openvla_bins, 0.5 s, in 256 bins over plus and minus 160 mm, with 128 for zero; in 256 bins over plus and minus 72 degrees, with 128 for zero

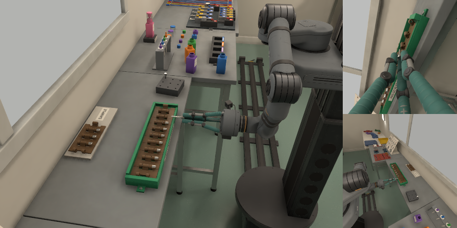R 55 15 1136, -99 -11 13, 14 -11 98, 10. Base. Camera 721, 0 -81 -59

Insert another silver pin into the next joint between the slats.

120 131 134 128 128 128 0 128 128 128
